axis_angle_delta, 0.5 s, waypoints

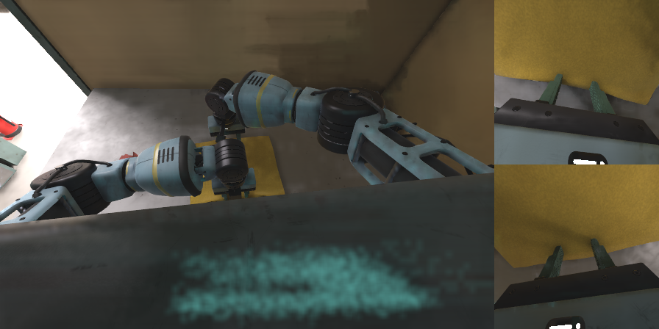R 544 10 824, 1 -1 -100, -2 100 -1, 53. L 344 4 824, 1 0 -100, 2 -100 0, 53. Base. Camera 131 -7 1380, 49 -6 -87, -11 -99 0

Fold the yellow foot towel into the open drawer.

right position: 0.0 0.0 -1.0; gripper: 4.2
left position: 0.0 0.0 -0.6; gripper: 5.0
base: 0.0 0.0 0.0
